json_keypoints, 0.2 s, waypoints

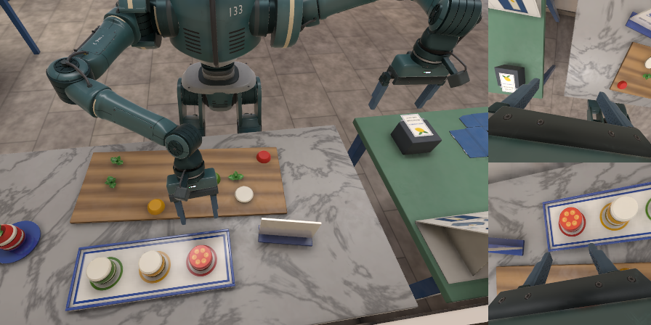R 592 -51 964, 41 7 -91, 16 -99 0, 70. L 400 448 1149, 0 0 -100, 0 -100 0, 110. Base. Camera 870 27 1585, -57 6 -82, 6 100 3
{"right": {"points": [541.9, -59.7, 1073.2, 584.6, -7.1, 964.5, 598.6, -95.7, 964.1]}, "left": {"points": [399.5, 447.9, 1269.0, 399.5, 382.9, 1149.0, 399.5, 512.9, 1149.0]}, "base": [0.0, 0.0, 0.000]}

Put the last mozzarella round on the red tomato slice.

{"right": {"points": [506.7, -15.3, 1069.7, 547.4, 38.6, 960.8, 564.0, -49.7, 960.3]}, "left": {"points": [399.6, 448.0, 1268.9, 399.6, 383.0, 1148.9, 399.5, 513.0, 1148.9]}, "base": [0.0, -0.2, 0.000]}
